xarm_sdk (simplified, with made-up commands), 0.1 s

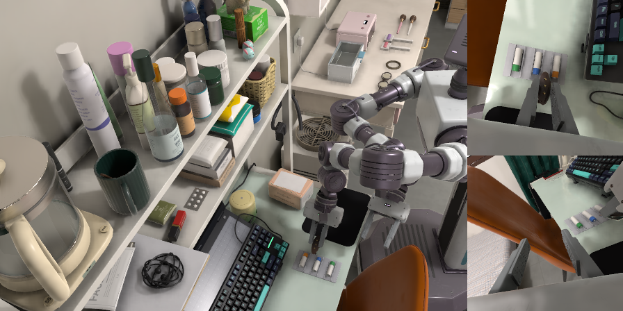R 324 377 96, 43 81 -41, 86 -50 -10, 60. L 493 358 45, 20 46 -86, 92 -40 0, 21. Camera 540 1176 1248, 14 -70 -69, -99 -10 -11
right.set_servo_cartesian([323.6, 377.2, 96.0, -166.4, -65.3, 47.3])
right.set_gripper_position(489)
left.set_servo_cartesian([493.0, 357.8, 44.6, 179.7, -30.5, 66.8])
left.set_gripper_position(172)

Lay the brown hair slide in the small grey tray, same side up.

right.set_servo_cartesian([323.7, 377.4, 95.6, -166.4, -65.3, 47.3])
left.set_servo_cartesian([498.8, 369.8, 32.6, 179.8, -32.5, 66.7])
left.set_gripper_position(134)
